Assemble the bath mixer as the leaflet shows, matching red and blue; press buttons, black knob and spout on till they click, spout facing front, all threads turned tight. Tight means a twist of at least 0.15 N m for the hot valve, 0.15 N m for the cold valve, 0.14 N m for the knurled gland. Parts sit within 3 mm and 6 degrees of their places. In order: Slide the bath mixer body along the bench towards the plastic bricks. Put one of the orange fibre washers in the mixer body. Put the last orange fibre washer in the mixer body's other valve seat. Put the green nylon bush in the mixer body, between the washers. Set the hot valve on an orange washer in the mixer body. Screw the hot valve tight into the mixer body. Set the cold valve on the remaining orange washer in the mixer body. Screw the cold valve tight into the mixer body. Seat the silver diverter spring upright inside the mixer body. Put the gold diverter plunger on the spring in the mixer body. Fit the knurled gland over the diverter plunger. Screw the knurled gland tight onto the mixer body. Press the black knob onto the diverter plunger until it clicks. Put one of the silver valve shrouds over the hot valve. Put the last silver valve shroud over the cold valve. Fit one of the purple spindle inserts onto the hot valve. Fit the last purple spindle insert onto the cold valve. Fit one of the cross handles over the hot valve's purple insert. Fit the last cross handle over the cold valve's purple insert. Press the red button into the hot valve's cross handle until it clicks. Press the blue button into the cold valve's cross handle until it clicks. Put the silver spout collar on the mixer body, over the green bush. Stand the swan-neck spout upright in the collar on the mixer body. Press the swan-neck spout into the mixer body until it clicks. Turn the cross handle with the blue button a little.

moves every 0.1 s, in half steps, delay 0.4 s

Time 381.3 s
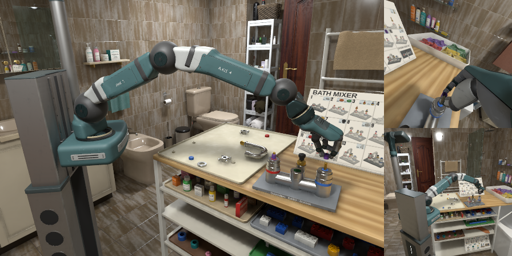C518 R599580427522594526576500435001t515534624i516557626m506544563e481508453

R500508498
R500518498
R498520498t503513496i502486495m500501499
R500516498
R500508500
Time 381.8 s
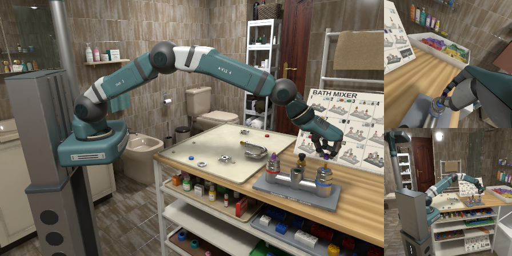C518 R599580427523594526576500435001t515534624i516557626m506544563e481508453

hold
hold
R498500500
R498502500
